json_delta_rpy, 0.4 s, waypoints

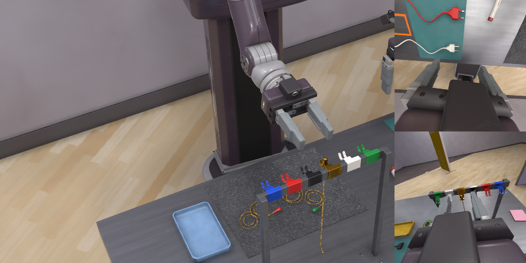R 745 -154 314, 98 11 -18, 11 -99 1, 49. L 492 197 161, 0 0 -100, 0 -100 0, 94. Base. Camera 1588 -537 1128, -75 15 -65, 27 96 -10

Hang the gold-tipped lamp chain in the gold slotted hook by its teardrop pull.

{"right": {"position": {"x": -55.1, "y": -6.9, "z": 12.2}, "grip": 0.70}, "left": {"position": {"x": -0.2, "y": 0.0, "z": 0.2}, "rotation": {"roll": 0.0, "pitch": -0.1, "yaw": 0.0}}}
